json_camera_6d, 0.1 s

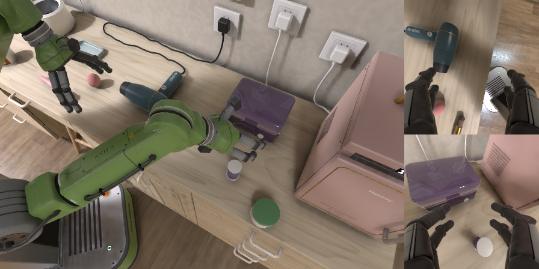R 108 6 619, 65 8 75, 56 62 -55, 74, tips 18 -46 147, 18 44 146, -18 44 147, -18 -44 147. L -307 -127 664, 36 60 72, -33 80 -50, 126, tips 18 74 147, 18 -74 147, -18 -74 147, -18 74 147. Camera 653, -2 -49 -87
{"right": {"position": [0.108, 0.006, 0.619], "rotation": [0.511, -0.779, -0.363, 0.557, 0.622, -0.551], "gripper": 0.074, "thumb": [0.018, -0.046, 0.147], "index": [0.018, 0.044, 0.146], "middle": [-0.018, 0.044, 0.147], "ring": [-0.018, -0.044, 0.147]}, "left": {"position": [-0.307, -0.127, 0.664], "rotation": [0.871, 0.058, -0.488, -0.333, 0.801, -0.498], "gripper": 0.126, "thumb": [0.018, 0.074, 0.147], "index": [0.018, -0.074, 0.147], "middle": [-0.018, -0.074, 0.147], "ring": [-0.018, 0.074, 0.147]}}

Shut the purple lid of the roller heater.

{"right": {"position": [0.088, 0.011, 0.575], "rotation": [0.533, -0.759, -0.374, 0.522, 0.643, -0.561], "gripper": 0.075, "thumb": [0.018, -0.046, 0.147], "index": [0.018, 0.045, 0.146], "middle": [-0.018, 0.045, 0.147], "ring": [-0.018, -0.045, 0.147]}, "left": {"position": [-0.308, -0.128, 0.664], "rotation": [0.870, 0.058, -0.489, -0.332, 0.802, -0.497], "gripper": 0.126, "thumb": [0.018, 0.074, 0.147], "index": [0.018, -0.074, 0.147], "middle": [-0.018, -0.074, 0.147], "ring": [-0.018, 0.074, 0.147]}}
